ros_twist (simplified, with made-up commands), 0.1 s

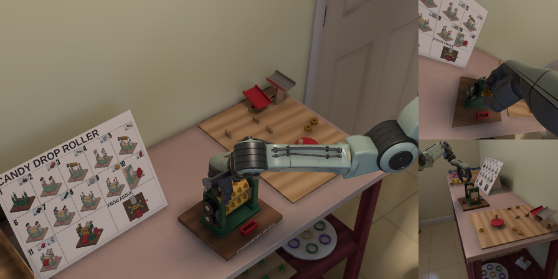R 548 445 172, 0 0 -100, 86 -51 0, 16, tips 20 39 148, 31 75 150, 8 74 150, -14 52 67. Base. Camera -197 1321 1358, 51 -56 -66, -74 -67 0

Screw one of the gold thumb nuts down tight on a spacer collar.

twist: {linear: {x: -0.001, y: 0.003, z: 0.003}, angular: {x: -0.02, y: 0.02, z: -1.02}}
gripper: {position: 0.002}
thumb: {thumb_x: -0.011, thumb_y: -0.095, thumb_z: 0.040}
index: {index_x: 0.007, index_y: 0.049, index_z: 0.020}
middle: {middle_x: 0.003, middle_y: 0.050, middle_z: 0.025}
ring: {ring_x: 0.000, ring_y: 0.000, ring_z: 0.000}
cmd_vel: {linear: {x: 0.000, y: 0.000}, angular: {z: 0.00}}
